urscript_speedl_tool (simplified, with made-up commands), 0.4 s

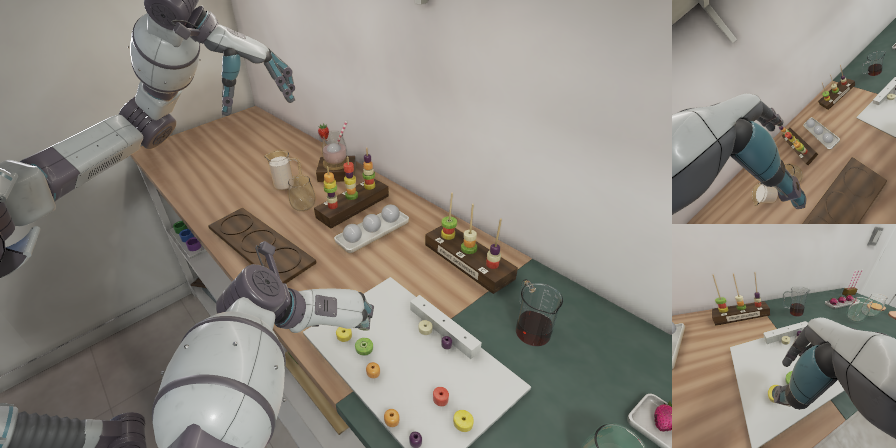R -53 673 584, 7 88 46, 99 -1 -12, 24, tips 21 27 153, 22 89 155, 9 54 93. L -214 358 955, 0 100 0, -95 0 -32, 119, tips 22 14 152, 30 -130 154, 6 -130 154. Base. Camera 756, -7 60 80, 99 11 0

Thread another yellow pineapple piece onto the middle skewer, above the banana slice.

right: speedl(in_tool([-0.041, -0.030, -0.004, 0.06, 0.00, -0.09]), a=5)
right: rq_move(204)
right: set_thumb([0.000, 0.000, 0.000])
right: set_index([0.000, 0.000, 0.000])
right: set_middle([0.000, 0.000, 0.000])
left: speedl(in_tool([0.000, 0.000, 0.000, 0.00, 0.00, 0.00]), a=5)
left: rq_move(0)
left: set_thumb([0.000, 0.000, 0.000])
left: set_index([0.000, 0.000, 0.000])
left: set_middle([0.000, 0.000, 0.000])
set_base([0.000, 0.000, 0.000])
